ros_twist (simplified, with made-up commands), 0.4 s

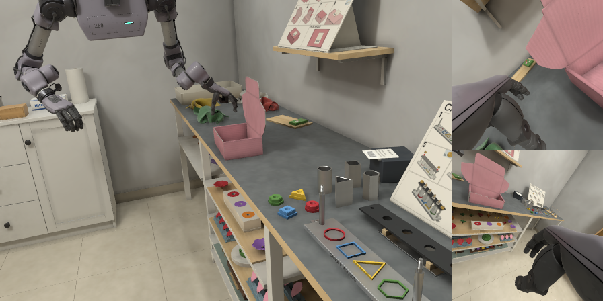R 280 -235 973, 3 19 -98, 81 57 14, 47, tips 15 16 124, 23 77 125, 5 78 125, -14 78 122, -35 78 109. L 169 414 910, -6 3 -100, -10 -99 -2, 91, tips 15 6 124, 25 -100 126, 5 -100 125, -11 -40 66, -27 -37 59. Base. Camera 1798 -161 1318, -89 31 -33, 36 93 -8

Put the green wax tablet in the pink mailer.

right_twist: {linear: {x: 0.000, y: 0.000, z: 0.000}, angular: {x: 0.00, y: 0.00, z: 0.00}}
right_gripper: {position: 0.047}
right_thumb: {thumb_x: 0.000, thumb_y: 0.000, thumb_z: 0.000}
right_index: {index_x: 0.000, index_y: 0.000, index_z: 0.000}
right_middle: {middle_x: 0.000, middle_y: 0.000, middle_z: 0.000}
right_ring: {ring_x: 0.000, ring_y: 0.000, ring_z: 0.000}
right_little: {little_x: 0.000, little_y: 0.000, little_z: 0.000}
left_twist: {linear: {x: -0.063, y: 0.254, z: -0.032}, angular: {x: 0.00, y: 0.01, z: 0.21}}
left_gripper: {position: 0.092}
left_thumb: {thumb_x: 0.000, thumb_y: 0.000, thumb_z: 0.000}
left_index: {index_x: 0.000, index_y: 0.000, index_z: 0.000}
left_middle: {middle_x: 0.000, middle_y: 0.000, middle_z: 0.000}
left_ring: {ring_x: 0.000, ring_y: 0.000, ring_z: 0.000}
left_little: {little_x: 0.000, little_y: 0.000, little_z: 0.000}
cmd_vel: {linear: {x: 0.000, y: 0.000}, angular: {z: 0.000}}
